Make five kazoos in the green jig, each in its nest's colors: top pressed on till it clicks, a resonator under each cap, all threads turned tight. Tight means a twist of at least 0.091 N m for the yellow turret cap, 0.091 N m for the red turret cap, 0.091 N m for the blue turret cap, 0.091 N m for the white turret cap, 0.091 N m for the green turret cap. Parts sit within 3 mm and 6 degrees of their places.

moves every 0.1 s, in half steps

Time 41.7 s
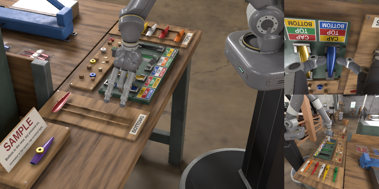C537 R490742583493600497466495406026t500474658i530623658m500524660r470625657e551592594

hold
Ri500501499
R500492500r500502498
R498482498500502500500t500499500m500502499
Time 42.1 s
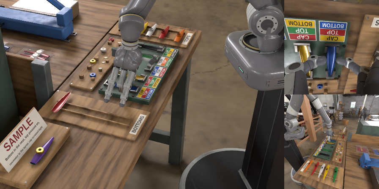C537 R490741583493600497466495406026t500474658i530624657m500524660r470623659e552592594

R490462495500508500500
R475446488500518500500m500501500
R446450471498540498500
R420464456498562498500
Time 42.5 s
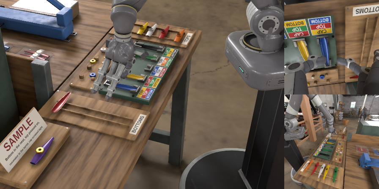C537 R482731578493600498445494417029t500473658i530624657m500525660r470623659e555590590

R405482445498572498500
R401494441498576500500
R399500438498580500500
R399504440496580502500
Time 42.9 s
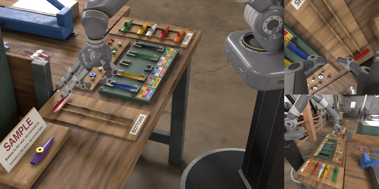C537 R460729565494600500407494463029t500473658i530624657m500525660r470623659e544599577

R395506444496578504500
R394508452498576504500
R397510466498572504500
R407512483498564504500
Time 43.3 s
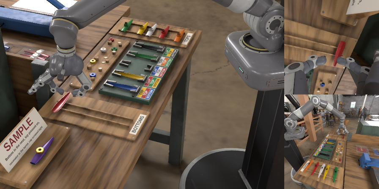C537 R437731556494600502402493519029t500473658i530624657m500525660r470623659e532617565

R436508498498544504500
R467504505500522502500
R487500505500508502500
hold
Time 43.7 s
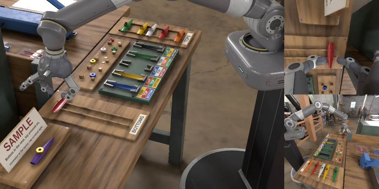C537 R430732556493600503407493535029t500473658i530624657m500525660r470623659e526627563

hold
hold
hold
R500510502
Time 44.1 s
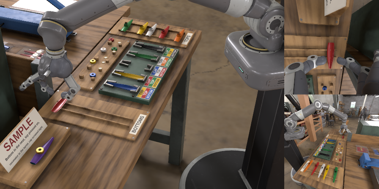C537 R430732556493600503407492535029t500473658i530624657m500525660r470623659e526627563

R500524502
R500536502
R500538500
R500534500
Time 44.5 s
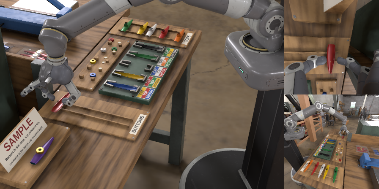C537 R430740556493600503407492535029t500473658i530624657m500525660r470623659e525630563

R500528500
R500516500
R500506500
hold
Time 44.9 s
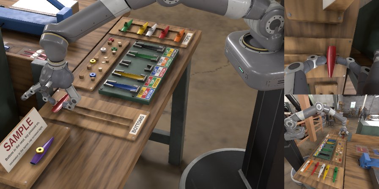C537 R430743556493600503407492535029t500473658i530624657m500525660r470623659e524632563

hold
Rt500504500m500496500r500502498
Rt500505500m500495500
Rt500505500m500495500
Rm500495500
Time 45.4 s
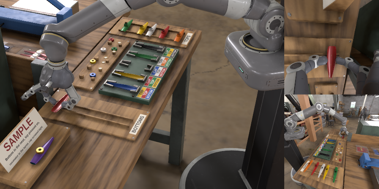C537 R430743556493600503407492535020t500477658i530624657m500521660r470622660e524632563

Rt500503500m500495500
Rt500498500m500499499
Rt500499499i500495504m500498498r500500499
Ri500494505r500498502
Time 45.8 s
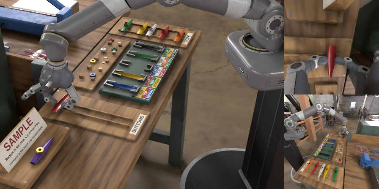C537 R430743556493600503407492535018t500477658i530623658m500519660r470621660e524632563

Rt500502499i500493505m500497499r500497502
Ri500494505r500499501
Ri500495504
Ri500496503r500501499
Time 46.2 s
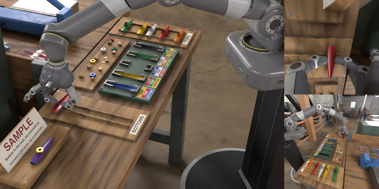C537 R430743556493600503407492535017t500478657i530616664m500518660r470616664e524632563

R500494500i500495504
R502482500
R511460493500494502500r500498501
R527444486500486502500
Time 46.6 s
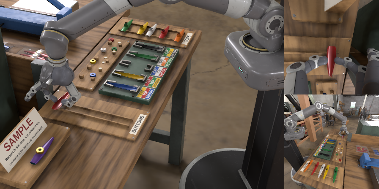C537 R431739555492600503406492533017t500478657i530611668m500518660r470616664e526628563

R559446487502474500500r500496502
R587458492502462500500r500496503
R603476520502452500500e563408518
R605492554502448498500
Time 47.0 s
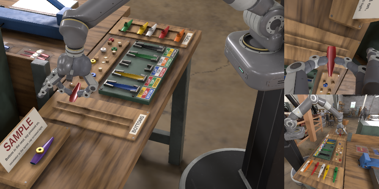C537 R448729555490599502401490506017t500478657i530611668m500518660r470611667e538608565

R599500580502446498500
R592500595502444500500
R587500603502444500500
R583500606502444500500
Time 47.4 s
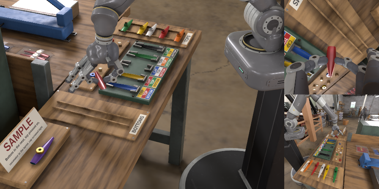C537 R469729575489599499408489463017t500478657i530611668m500518660r470611668e550594580

R576502608502444500500
R574504607500446500500
R573508601500448500500
R569512597502450500500
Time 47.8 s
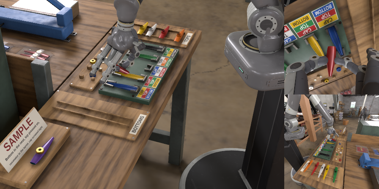C537 R484730596488599495428488432017t500478657i530611668m500518660r470611668e559587598

R570516591502452500500
R570520585500452500500
R564518572500458500500
R542510546500474500500
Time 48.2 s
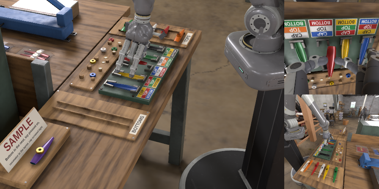C537 R501734617490599491461488409017t500478657i530611668m500518660r470610668e566586612

R520504520500488500500
R506502505
hold
R500500500
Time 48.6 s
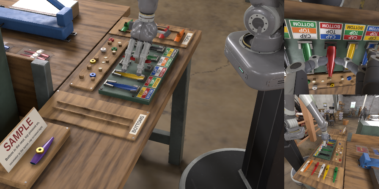C537 R504735619490599490466487407017t500478657i530611668m500518660r470610668e568586614

hold
hold
R500512502
R500524502
R498530502
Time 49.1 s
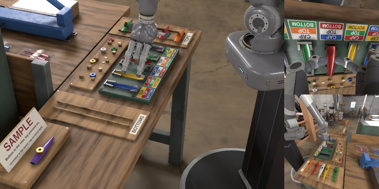C537 R504737619490599490466488407017t500478657i530611668m500518660r470610668e566588615

R498528500
R500520500
R500510500m500498500
R500504500t500501500m500499500
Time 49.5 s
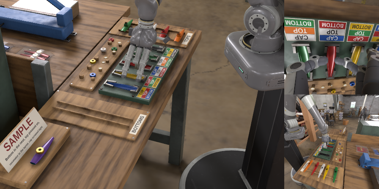C537 R504742620490599490466488407017t500478657i530611668m500518660r470610668e563590617

Rt500499500m500501500
Rt500497500m500502499
Rt500496500m500504499
Ri500504497m500504500r500505497
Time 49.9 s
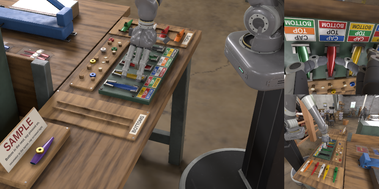C537 R504742620490599490466488407021t500476657i530611668m500520659r470610668e562590617

Ri500509493r500509493
Ri500511492m500502501r500510492
Rt500500501i500509493r500505496
Ri500505495r500509492
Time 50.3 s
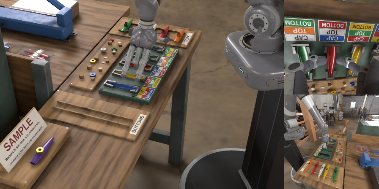C537 R504742620490599490466488407025t500474657i530622660m500523660r470618663e562590617

Ri500503498
Rr500505496
Rr500505496
R500498500r500503497
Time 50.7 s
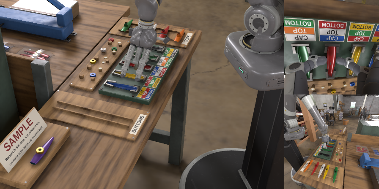C537 R504742620490599490466488407026t500474658i530624657m500523660r470624658e562590617

R500492500
R502482500500502498500t500501500r500502498
R503462508500510498500
R506446519500524500500
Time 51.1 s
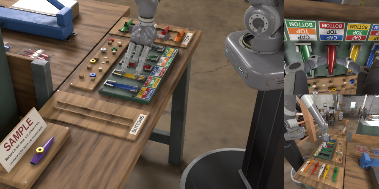C537 R504738620491599491463488408025t500475658i530624657m500523660r470623659e565588615

R516450540500550500500
R522464560500576498500
R526482571500590496500
R527494575500596496500
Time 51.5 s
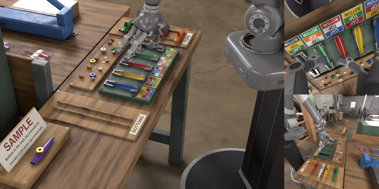C537 R508729632488599497421489440025t500475658i530624657m500523660r470623658e572583610

R529500579500598496500
R529500581500600496500
R529500579498600498500
R527500579498598498500
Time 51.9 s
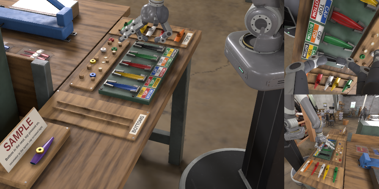C537 R515729650491600503401491513025t500475658i530624657m500523660r470623658e570584609

R529500579498598498500
R529502579498598498500
R527500579500598498500
R527500579500600500500
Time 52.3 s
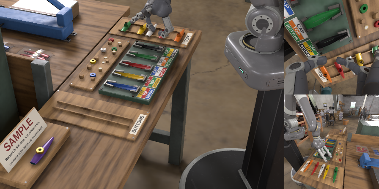C537 R520729666496600506431493572025t500475658i530624657m500523660r470623658e563587610

R527502579498598500500
R529502579498596500500
R525502575500590502500
R522502564500580502500
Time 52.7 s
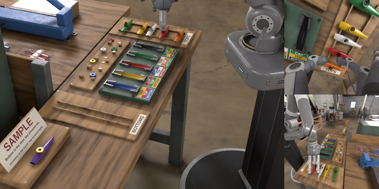C537 R527730686501600505508495600025t500475658i530624657m500523660r470623658e555594614

R516502542500554500500
R508502523500526500500
R501500508502510500500
hold
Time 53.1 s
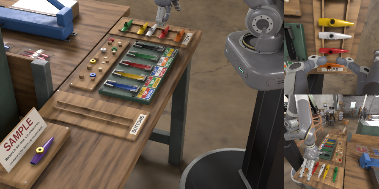C537 R529730692502600505535495594025t500475658i530624657m500523660r470623658e552597617

R500500498
hold
hold
R500512500
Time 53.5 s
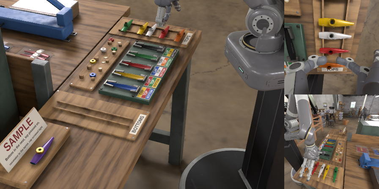C537 R529730692502600505535494594025t500475658i530624657m500523660r470623658e552597616

R500524500
R500534500
R500538498500498500500
R500536498
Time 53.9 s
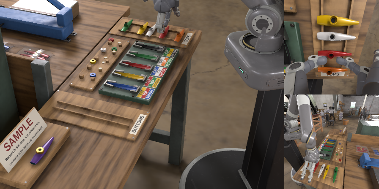C537 R530738692502600505534495594025t500475658i530624657m500523660r470623658e549601619

R500528500
R500518500
hold
R500500500
R500500500t500504500m500496500r500502498
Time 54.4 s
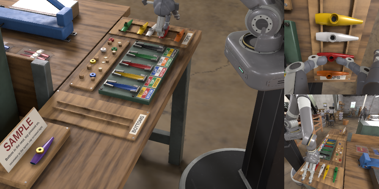C537 R530741692502600505534494594025t500475658i530624657m500523660r470623658e548603621

Rt500505500m500495500
Rm500495500
Rt500504500m500495500r500502498
Rt500503500m500495500
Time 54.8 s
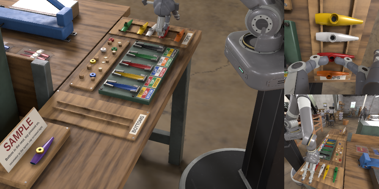C537 R530741692502600505534494594016t500479658i530624657m500519660r470623659e548603621

Rt500499499m500498499r500502498
Rt500501498i500496504m500495497r500500499
Ri500493506r500498502
Rt500503499i500493506m500495498r500497503
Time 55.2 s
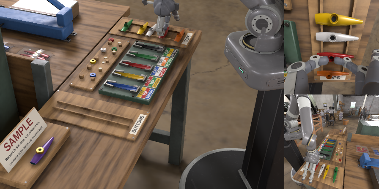C537 R530741692502600505534494594014t500479657i530620661m500517660r470618663e548603621

Ri500494505r500498502
Ri500494504r500498502
Ri500496503
hold
R500500500i500496503r500499500
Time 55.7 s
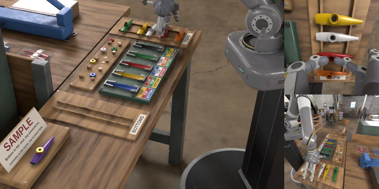C537 R530741692502600505534494594014t500479658i530614666m500517660r470616665e548603621

R500494500i500497502r500499501
R498482498r500497502
R497462490500496500500
R492448475500490500500i500499501r500499500
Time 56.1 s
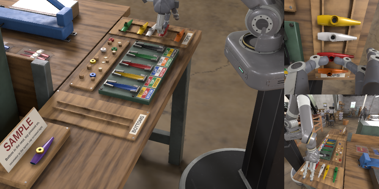C537 R529737691502600505533494594014t500479658i530611668m500516660r470611668e549600618

R479454446500478500500
R468468413498464500500
R460484392498456500500i500501499
R457494383500452500500
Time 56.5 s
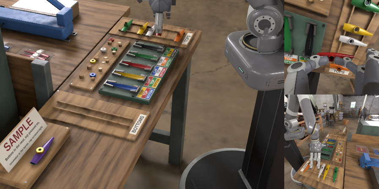C537 R523729674500600505508495600014t500479658i530610669m500517660r470609670e556591607

R455500379500450498500
R455500379500450498500i500499500
R455500377498450500500
R455500379498450500500i500497502
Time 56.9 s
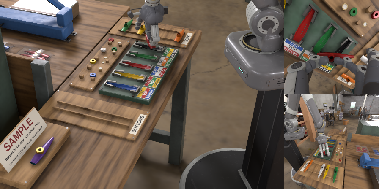C537 R513729646498600506470494595014t500479658i530610668m500516660r470609670e560587596

R455500379498450500500
R455502379498450500500
R455500379500450500500
R455502381500450500500
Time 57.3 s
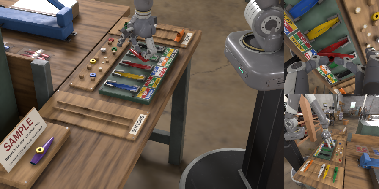C537 R504729623497600505439494579014t500479658i530608670m500516660r470609670e562585587

R455504379498450500500
R457506381498452500500
R460506390498454500500
R463506402498460502500
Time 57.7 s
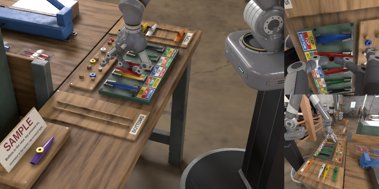C537 R493731593496600503412495547014t500479658i530608670m500516660r470609670e560587579

R476506435498474502500
R487502469498486500500
R495500489
hold
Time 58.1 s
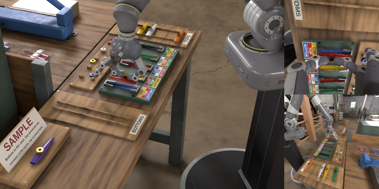C537 R489731584495600502406495534014t500479658i530608670m500516660r470609670e558589577

hold
hold
hold
R500510500
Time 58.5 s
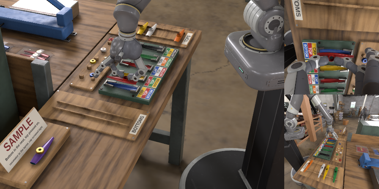C537 R489731584495600502406495534014t500479658i530608670m500516660r470609670e558588577

R500522502
R500528502
R500526502500500502500
R500520500
